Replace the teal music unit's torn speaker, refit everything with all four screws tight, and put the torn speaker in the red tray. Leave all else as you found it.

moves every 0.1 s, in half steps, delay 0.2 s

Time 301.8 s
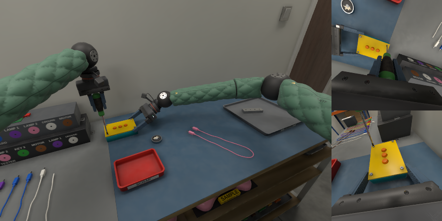C531 R450616410419547465460500592100e617567404 L426581391499600500410500456029e401548268

L501500498498500499500
hold
hold
L500494497500460500500e507498511
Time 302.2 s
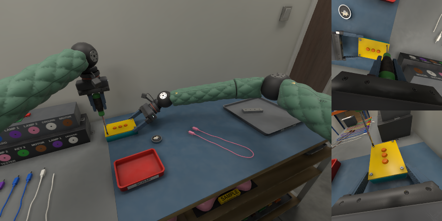C531 R450616410419547465460500592100e617567404 L426581391500600501408500461029e401549268

L498490496500420500500
L497488495500394500500e507492508
L496492492500388500500e505494507
L496494492500384500500e505494507
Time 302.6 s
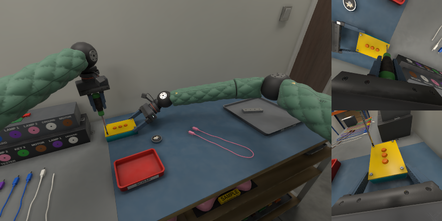C531 R450616410419547464460500592100e617567404 L426580390500600500421500438029e401547268

L499496492500384500500e503500505
L502496491500386500500
L502496491500386500500e505494507
L503498490500388500500e505494507
